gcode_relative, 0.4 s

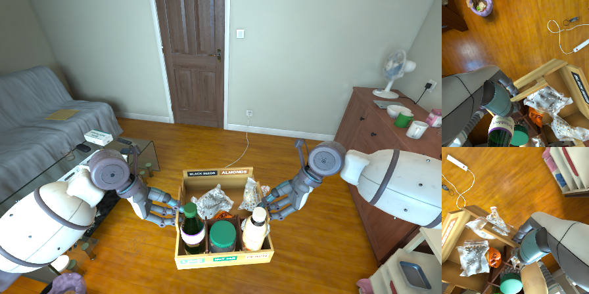R 574 -65 1003, -21 85 -48, 9 -47 -88, 4, tips 20 52 151, 29 75 154, 5 78 154. L 519 197 1006, 19 -86 -47, 11 -46 88, 6, tips 22 -49 152, 31 -74 153, 5 -76 153. Base. Head 8 36. Camera 148 13 1541, 80 11 -59, 14 -99 0

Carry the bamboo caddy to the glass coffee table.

T1 G91 G1 X0.0 Y0.0 Z0.0 A0.0 B0.0 C0.0 S0.0
T2 G91 G1 X0.0 Y0.0 Z0.0 A0.0 B0.0 C0.0 S0.3
T2 M100 (thumb) 1.5 -0.2 -0.7
T2 M100 (middle) 0.8 1.3 -0.9
M100 (base) 1.1 0.2 0.6
